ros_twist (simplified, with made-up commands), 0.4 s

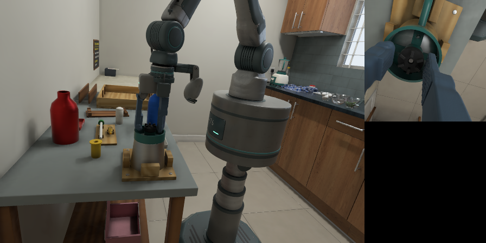R 480 224 952, 0 -1 -100, -100 7 0, 45. Base. Camera 633 806 1171, -35 -89 -31, -94 33 12

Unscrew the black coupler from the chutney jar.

twist: {linear: {x: 0.024, y: 0.038, z: 0.002}, angular: {x: -0.02, y: 0.00, z: -2.13}}
gripper: {position: 0.045}
cmd_vel: {linear: {x: 0.000, y: 0.000}, angular: {z: 0.000}}
